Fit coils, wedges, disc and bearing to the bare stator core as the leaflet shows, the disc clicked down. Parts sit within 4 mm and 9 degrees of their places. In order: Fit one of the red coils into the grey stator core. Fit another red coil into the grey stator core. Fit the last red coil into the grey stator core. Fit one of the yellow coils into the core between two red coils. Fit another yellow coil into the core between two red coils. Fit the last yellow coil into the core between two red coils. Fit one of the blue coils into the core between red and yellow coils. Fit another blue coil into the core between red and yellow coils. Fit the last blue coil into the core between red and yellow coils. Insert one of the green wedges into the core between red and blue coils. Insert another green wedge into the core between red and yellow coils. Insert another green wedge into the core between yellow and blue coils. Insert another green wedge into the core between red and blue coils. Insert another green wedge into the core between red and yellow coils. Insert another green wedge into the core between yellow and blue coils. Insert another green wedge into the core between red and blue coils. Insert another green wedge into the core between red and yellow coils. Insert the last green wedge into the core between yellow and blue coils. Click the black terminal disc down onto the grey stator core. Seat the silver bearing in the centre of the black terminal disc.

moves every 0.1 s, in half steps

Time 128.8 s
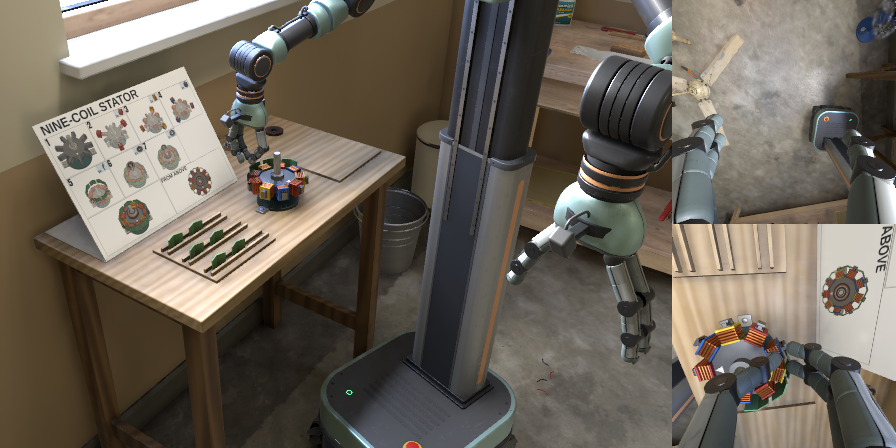C533 R454680597493600505417492555005t500489645i512511646m488510646e511598645 L567614390500600500435500576126t500575645i512426647m488426647e617571449

R470496369t500499500i500501500m500501500
R470502369498500500500m500501500
R470516373t500499500
R472530375
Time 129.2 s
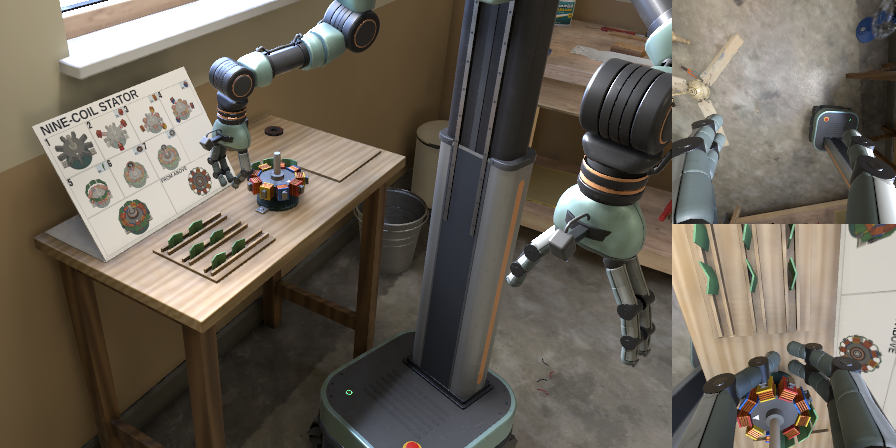C533 R447681567494600504417492556007t500487645i512512646m488512647e510609616 L567614390500600500435500576126t500575645i512426647m488426647e618571449

R473542385500498500500
R478548402
R485538435
R493520467498500500500
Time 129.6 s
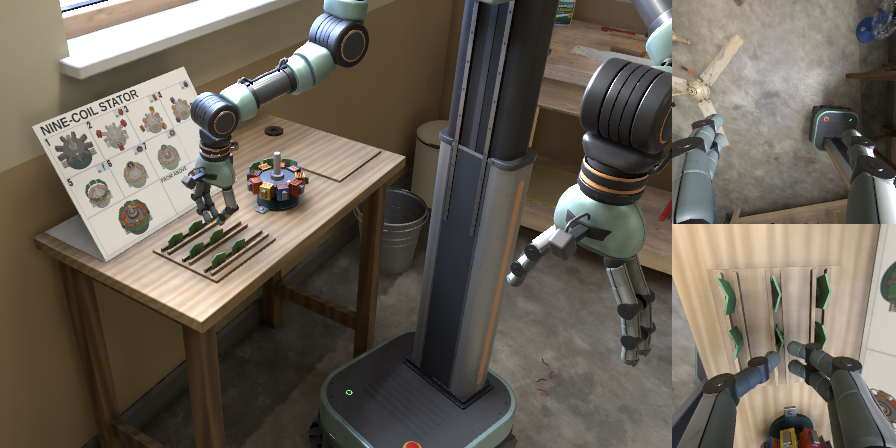C533 R442690546494600505417492555008t500487645i512512646m488512647e504608594 L567614390500600500435500576126t500575645i512426647m488426647e618571449

R497506492
hold
hold
R502500504
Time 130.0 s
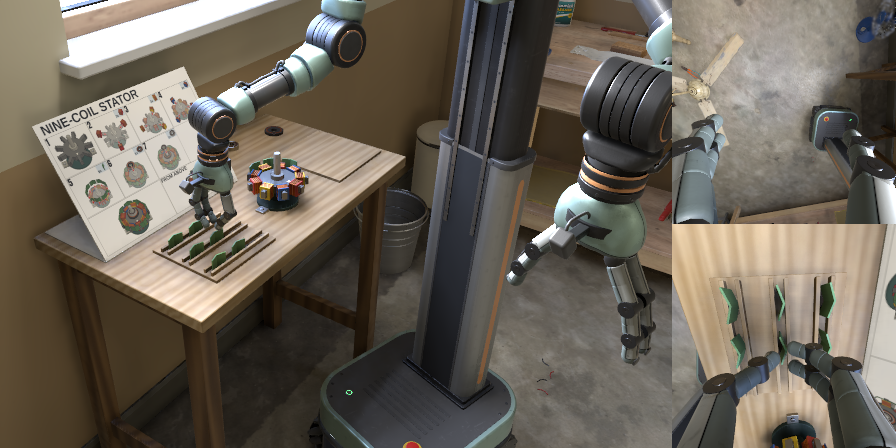C533 R442691545494600504417493555008t500487645i512512646m488512647e503608592 L567614390500600500435500576126t500575645i512426647m488426647e618571449

hold
hold
hold
hold
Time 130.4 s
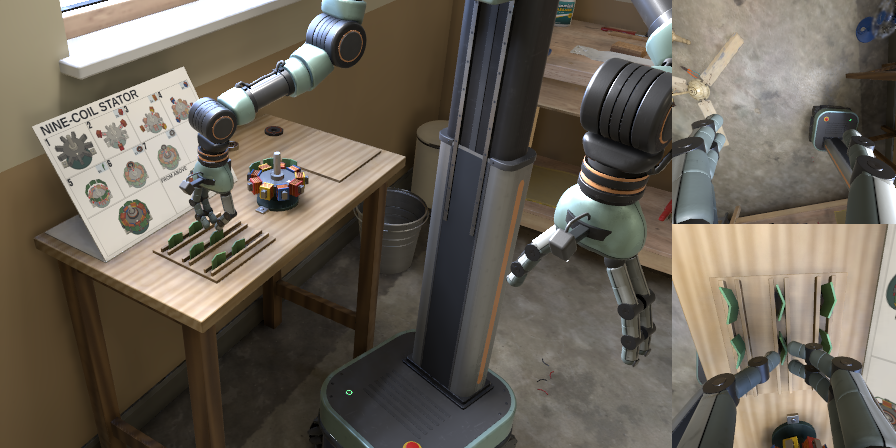C533 R442691545494600504417493555008t500487645i512512646m488512647e503608593 L567614390500600500435500576126t500575645i512426647m488426647e618571449

R500506504
R500514504
R500526504
R498530504t500504500i500497500m500496500
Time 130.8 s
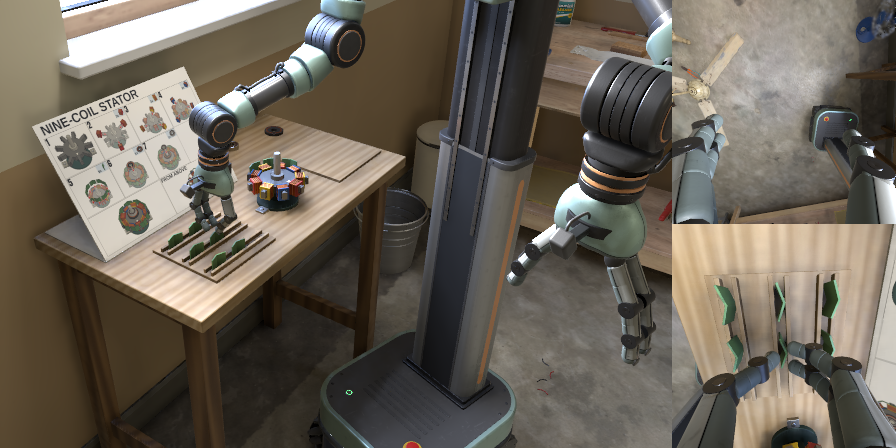C533 R442694545494600504417493555008t500487645i512512646m488512647e502608592 L567614390500600500435500576126t500575645i512426647m488426647e618571449

R498522504t500505500i500496500m500495500
Rm500495500
R502502502t500505500i500496500m500495500
Ri500496500m500496500
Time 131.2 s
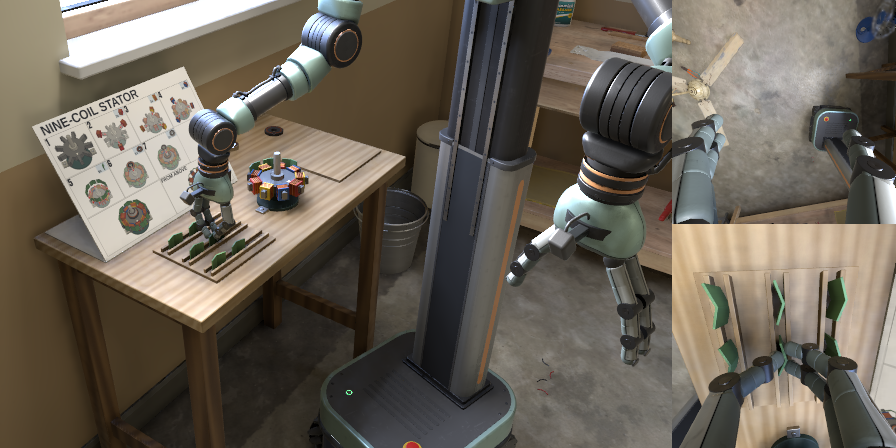C533 R441697545494600504417493555000t500492645i512508646m488507647e501608591 L567614390500600500435500576126t500575645i512426647m488426647e618571449

Rt500501500i500501500m500499500
R500496502t500505497i500496498m500495497
R500484502t500510494i500492496m500491495
R502468504t500514492i500489495m500489494
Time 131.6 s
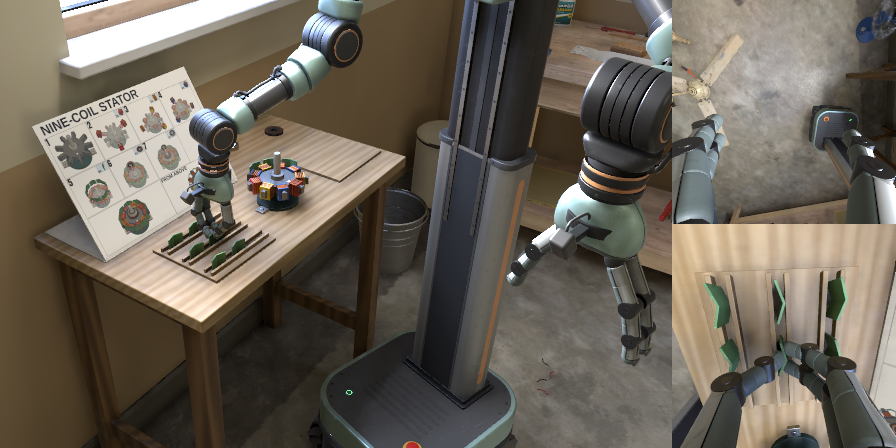C533 R442696545494600504417493555000t500494645i512507646m488506646e501608591 L567614390500600500435500576126t500575645i512426647m488426647e618571449

R503460512500496500500t500513493
R506456527500488500500
R513446559500474500500t500512494
R523438594500460500500
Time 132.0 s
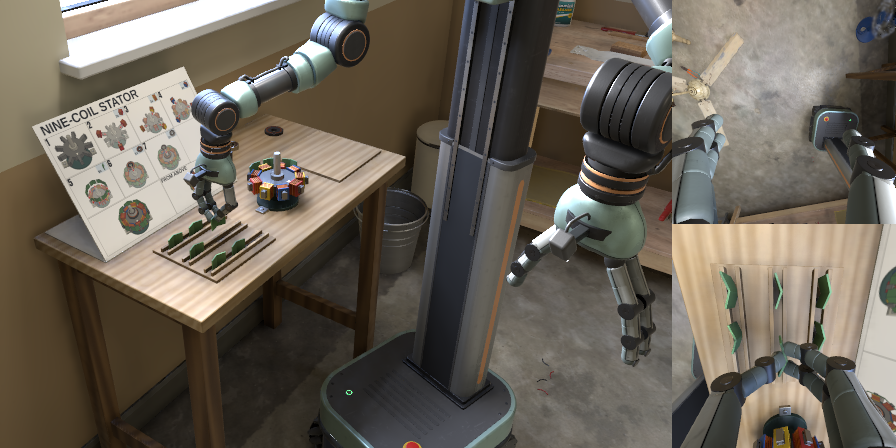C533 R442689548494600503414493550000t500494644i512507646m488505646e506609599 L567614390500600501435500576126t500575645i512426647m488426647e618571449

R529452621502450502500
R530472631500446502500
R530488633500444500500
R530496631502444500500
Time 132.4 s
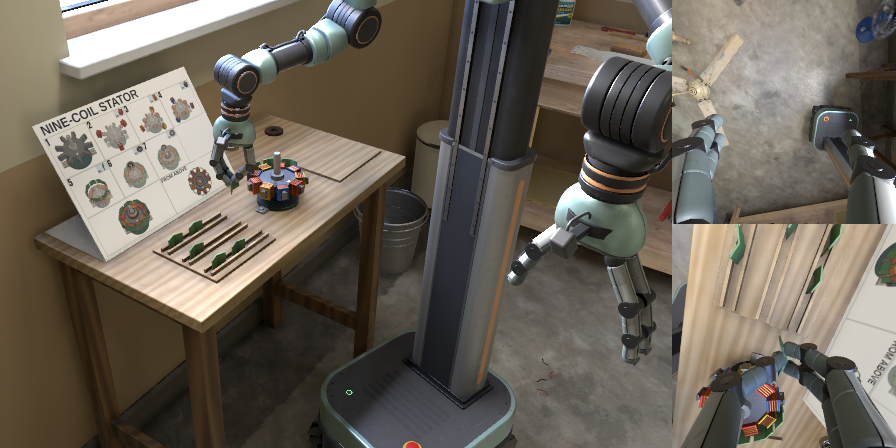C533 R448680573491600501402491517000t500494644i512507646m488505646e512606628 L567614390500600500435500576126t500575645i512426647m488426647e618571449

R524500606500454500500
R520502580500466500500
R510504545500480500500
R505508518
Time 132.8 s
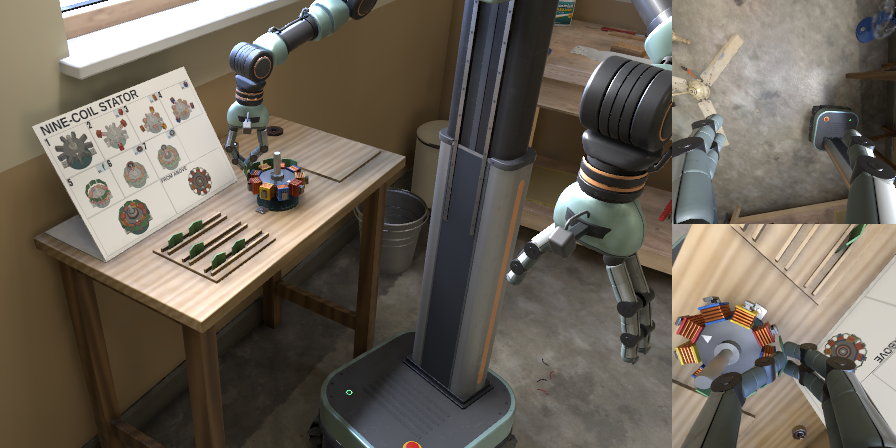C533 R453680593491600499401491486000t500494644i512507646m488505646e512597647 L567614390500600500435500576126t500575645i512426647m488426647e618571449

R502510504
R500510502
R500506502
hold
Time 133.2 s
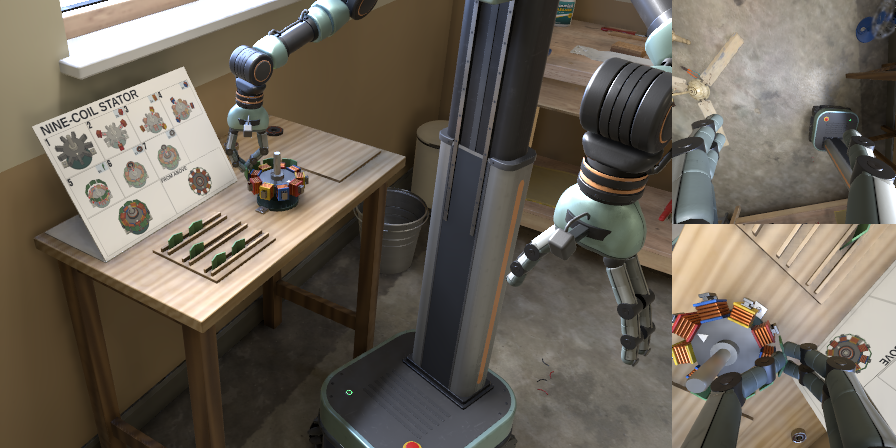C533 R453682593491600499401491485000t500494644i512507646m488505646e512597646 L567614390500600500435500576126t500575645i512426647m488426647e618571449

hold
hold
hold
R502500502500498500500
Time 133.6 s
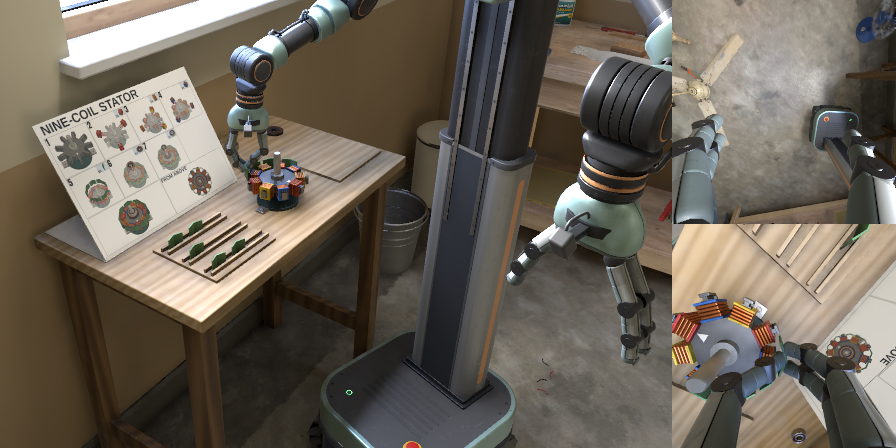C533 R453682593491600499401491485000t500494644i512507646m488505646e512597646 L567614390500600500435500576126t500575645i512426647m488426647e618571449

R504500500498492500500
R506500500496486498500
R504502502496486498500
R502506502498490500500
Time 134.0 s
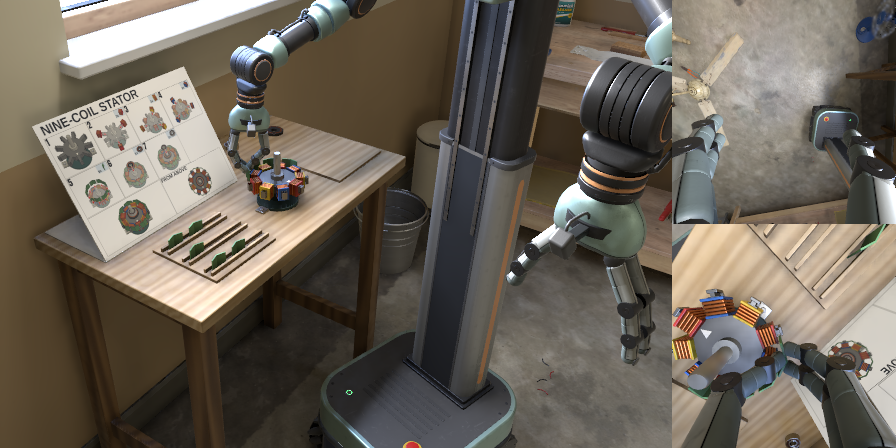C533 R454683593492600496403492477000t500494644i512507646m488505646e512597647 L567614390500600500435500576126t500575645i512426647m488426647e618571449

R502508502
R502510502500498500500
R502510502
R500512500
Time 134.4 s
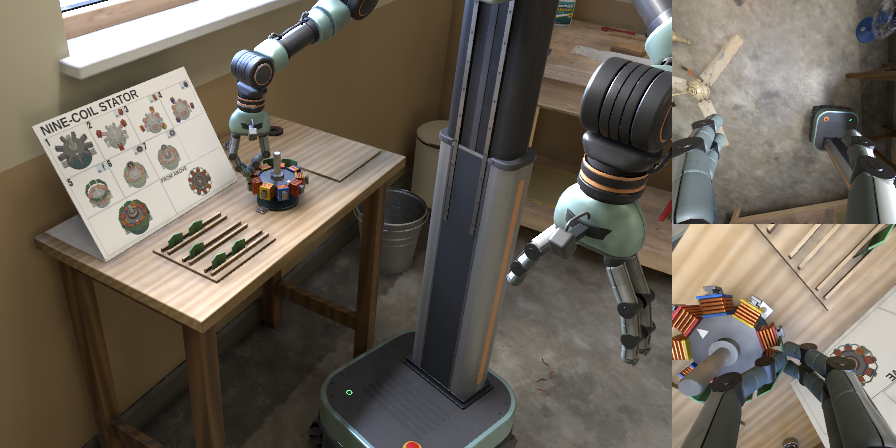C533 R454685593492600496403492476000t500494644i512507646m488505646e512597646 L567614390500600500435500576126t500575645i512426647m488426647e618571449

R500512500
R502510502
R502506504i500489495m500491496
R500504502
